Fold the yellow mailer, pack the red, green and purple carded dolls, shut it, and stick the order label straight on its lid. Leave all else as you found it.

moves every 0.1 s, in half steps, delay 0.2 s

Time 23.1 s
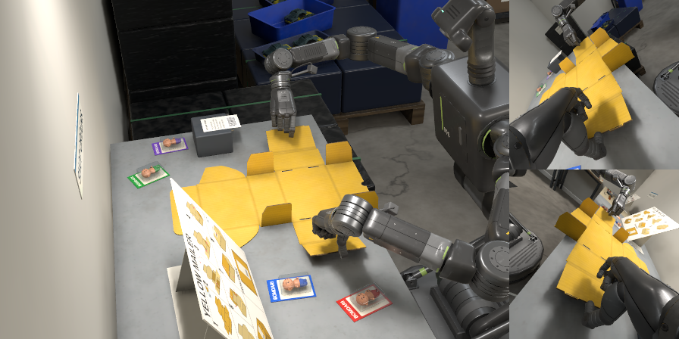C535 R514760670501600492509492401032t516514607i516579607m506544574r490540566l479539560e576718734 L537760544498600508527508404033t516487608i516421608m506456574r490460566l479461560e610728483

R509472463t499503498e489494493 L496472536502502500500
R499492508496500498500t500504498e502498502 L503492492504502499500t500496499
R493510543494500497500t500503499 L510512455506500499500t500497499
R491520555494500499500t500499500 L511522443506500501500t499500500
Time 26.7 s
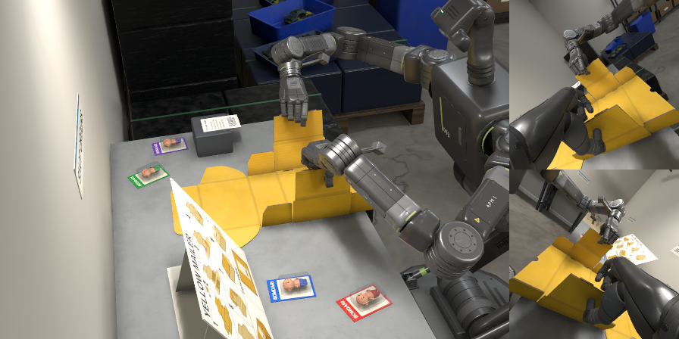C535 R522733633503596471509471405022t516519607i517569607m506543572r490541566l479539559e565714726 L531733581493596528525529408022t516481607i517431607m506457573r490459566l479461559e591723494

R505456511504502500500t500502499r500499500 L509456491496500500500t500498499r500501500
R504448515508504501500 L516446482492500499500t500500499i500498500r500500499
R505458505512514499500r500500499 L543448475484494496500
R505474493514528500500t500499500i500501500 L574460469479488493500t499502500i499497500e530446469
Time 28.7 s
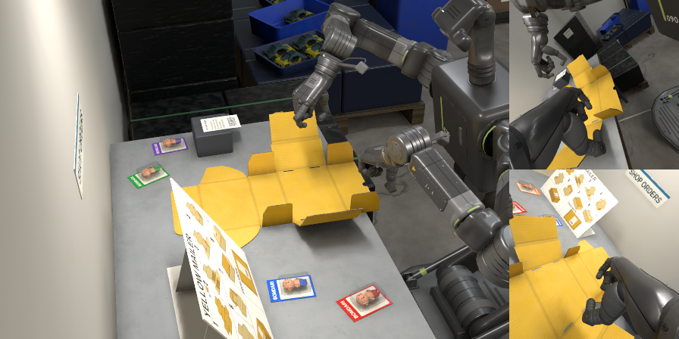C535 R528722617499600498419498441026t517518606i517576607m506543574r490540566l479539559e555689711 L566735569497600509538509408028t516483607i516424608m506457574r490460567l479461559e613715480

R492562483504526497500e478506465
R485586490502514498500e481528477
R488566497
R496524501500502500500
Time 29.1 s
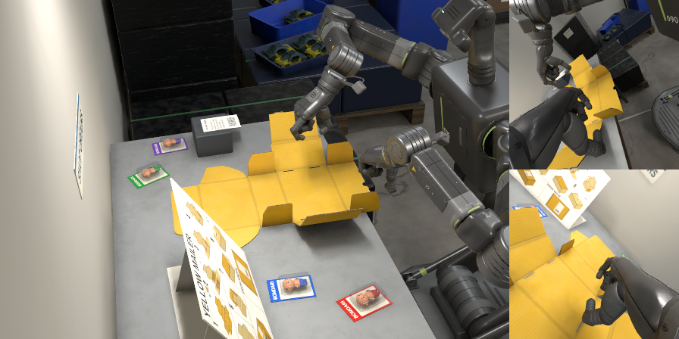C535 R527732613502600501408502461027t517518606i517576607m506543574r490540566l479539559e551688702 L566735569497600509538509408028t516483607i516424608m506457574r490460567l479461559e613715480

hold
R504496500
hold
hold
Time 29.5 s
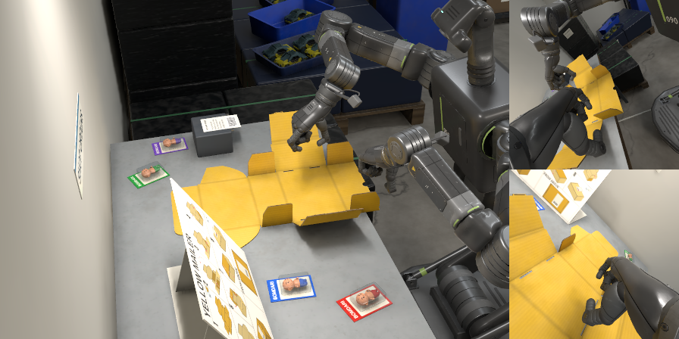C535 R526738612502600501407502462027t517518606i517576607m506543574r490540566l479539559e549691701 L566735569497600509538509408028t516483607i516424608m506457574r490460567l479461559e613715480

hold
R502496502
hold
R502496502
hold
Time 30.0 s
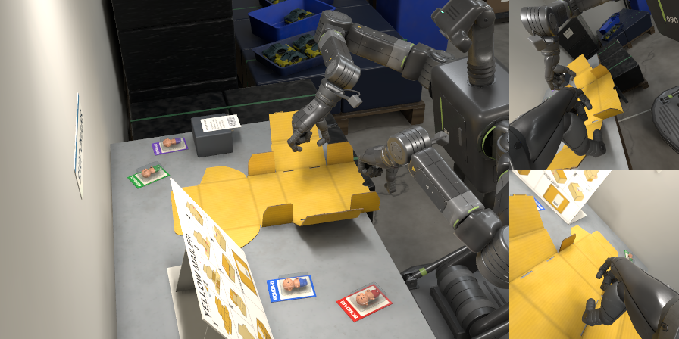C535 R526738612502600501407502462027t517518606i517576607m506543574r490540566l479539559e549691701 L566735569497600509538509408028t516483607i516424608m506457574r490460567l479461559e613715480

hold
Lt500500501i500499502
Lt501504508i500493510m499499511r500501504l500501501
Lt501514515i501482516m499490531r499498525l501503514
Lt498524515i503477513m498462547r497473550l499491538
Lt499524508i504483506m499441538r496441549l493458547
Lt499515502m499447519r498441529l491437529
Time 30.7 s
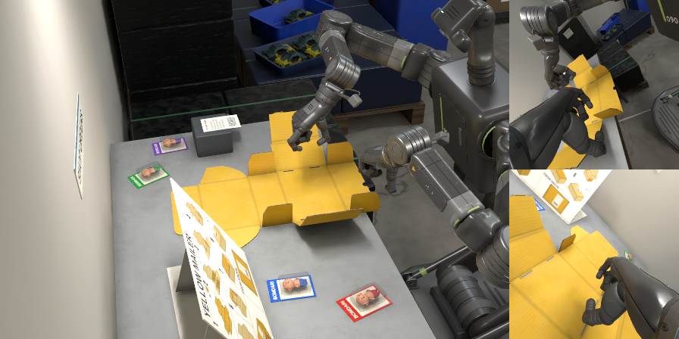C535 R526737612502600501407502462027t517518606i517576607m506543574r490540566l479539559e549691701 L566735569497600509538509408037t517487615i516415619m505456587r490462574l479463563e613715480

Lt500506500i502496500r500464507l494448507
Lt499503499i501496499r501484498l499474495
Li501497500r500491498l501491496
Lt500501500r500493499l500494497
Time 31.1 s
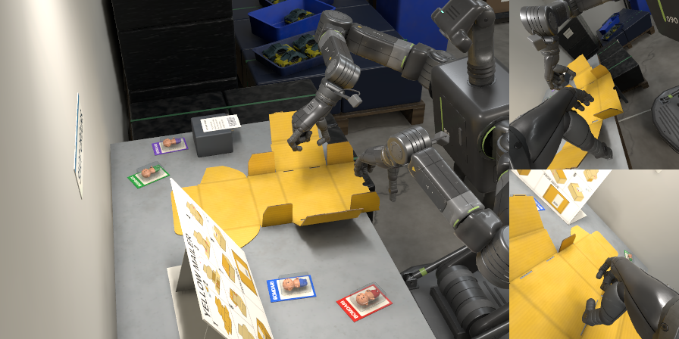C535 R526737612502600501407502462027t517518606i517576607m506543574r490540566l479539559e549691701 L566735569497600509538509408096t516511623i520397625m504396626r487402623l471407607e613715480

Rt500499501i499500502
Rt501496507i499505509m499500509r500499502l500500501
Rt501488515i501516516m498508528r500498517l501497511
Rt500478516i504524514m498535546r497519546l500505533
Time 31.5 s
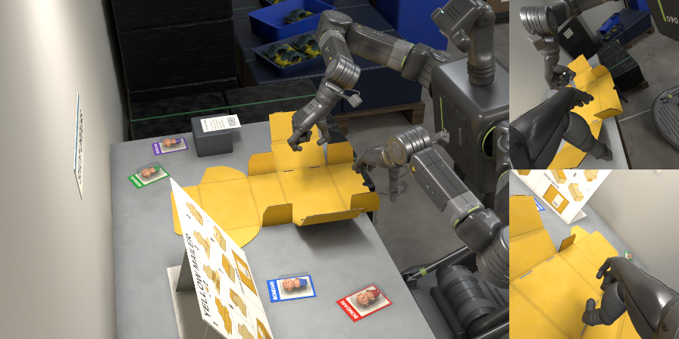C535 R526737612502600501407502462027t517518606i516577608m506543574r490540566l479539559e549691701 L566735569497600509538509408096t515512623i521395625m504394626r487393622l472396603e613715480

Rt498476510i504519508m498557541r496557552l496534547
Rt499483503i504509502m500547523r497562536l492564532
Rt499492499i502505499m501528504r500548510l493554512
Rt499497499m500514499r501521498l498530496
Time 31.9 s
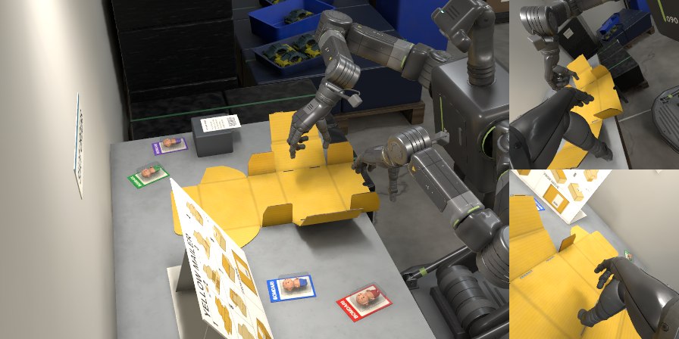C535 R526737612502600501407502462075t517497624i519601625m503573621r488556612l479544594e549691701 L566735569497600509538509408096t515512623i521396625m504394626r487393622l472396602e613715480

Rr501509498l500512495
Rl500507496
hold
Rt500502501i501501500m500497500r500498500l499500500 Lt500499500i500501500m500501500r500501500l500501500
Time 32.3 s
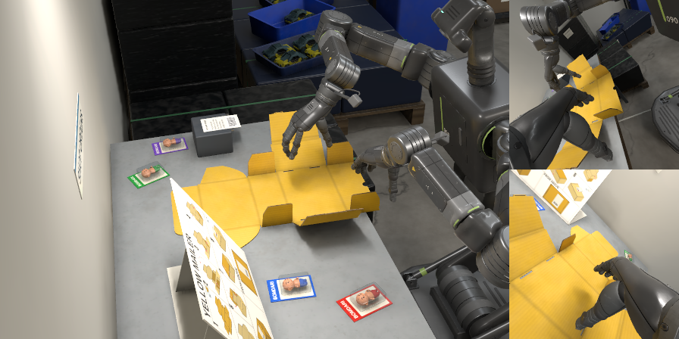C535 R526737612502600501407502462096t515488623i521602625m504605625r487605622l473600605e549691701 L566735569497600509538509408096t515512623i521396625m504394626r487393622l472396602e613715480

R502502502m500497500l500499501 L501500504498502502500t500497501r500503500l500502501
R502510502t500505501m500499500r500499500l500500501 L499502506495504505500t500495501r500501500l501500500
R502516502t500501500m500499500r500497500l501497501 L499504508495506507500i500499500r500504500l500502502
R502516500t500506502i500497501m500497501r500494500l501495503 L499504510495506507500t500492502m500501500r500505500l501504502
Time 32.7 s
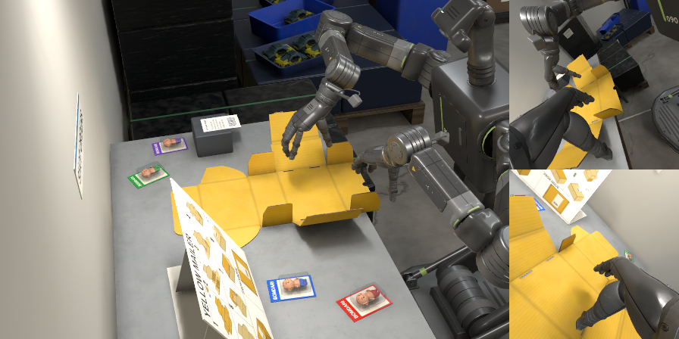C535 R526738612502600501407502462096t515489624i521602625m504604625r488605622l472603603e549691701 L566735569497600508538509408096t515511623i521399626m504395625r487394622l472397603e613715480

R502514500t500504500i500498500m500496500r500497500l500498501 L499506510495506507500t500497500i500498499m500503500r500502500l500501501
R502514500t500505500i500497500m500495500r500496500l499499501 L501506510495506507500t500497500i500501500m500506500r500504500l500501501
R502516500t500503500m500496500r500496500l500498501 L501506508495506507500t500498500i500503500r500504500l500504502
R502516500t500503500i500501499m500495500r500495500 L501504508495506507500t500497500i500504500m500505500l500502501
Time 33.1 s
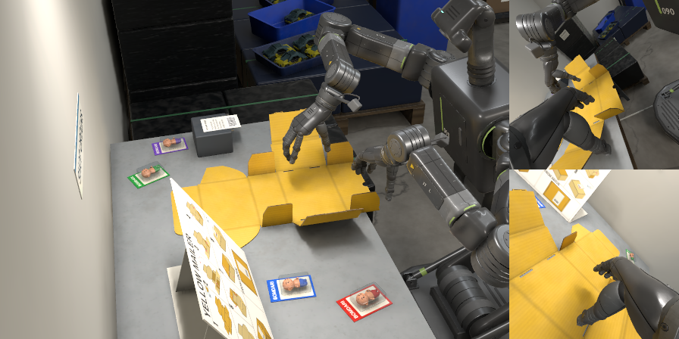C535 R526741612502600501407502462091t515495625i521600626m504602626r488600622l473598605e549693701 L565736571492600505533507406091t515504625i521399626m504396625r487399622l472400604e611716481

R502516502t500504500i500497498m500495500r500495500l500496502 L499504508495506507500t500496500m500505500r500504500l500504502
R502514502t500504500i500497498m500495500r500495500 L499504510495506507500i500504500m500505500r500504500l500503501
R502514502t500504500i500509498m500495500r500495500l500496502 L499506510495506507500t500497500m500505500r500504500l500505502
R502514500t500501500i500509499m500499500 L499506510495506507500t500497500i500504500m500505500r500504500l500503501
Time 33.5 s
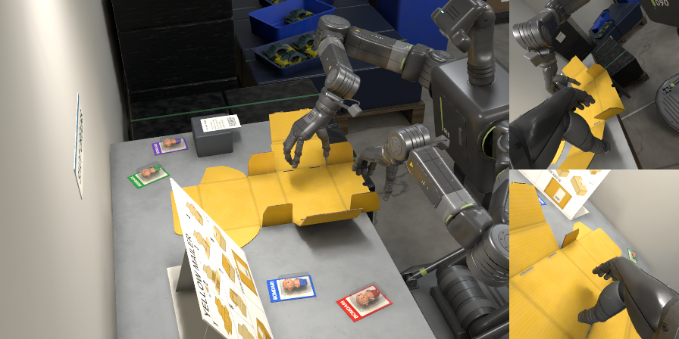C535 R526745612502600501408502462081t515499625i521595627m504596625r488595622l472596607e548695701 L565738572487599502529506404083t515500625i521404626m504403625r487403622l472403606e609716482

R504516500t500506500i500499500m500499500r500498500l500498501 L501506510495506507500t500497500m500505500r500504500l500504502
R504516500t500502500i500496500m500497500r500497500l500498501 L501508510495506507500t500497500i500504500m500505500r500504500l500504501
R502516500t500504500i500495499m500495500r500495500l500494501 L501508510495506507500t500497500i500508500m500505500r500505500l500505501
R502514500t500504500m500495500r500495500l500496501 L499510512495506507500t500496500i500504500m500505500r500505500l500505500
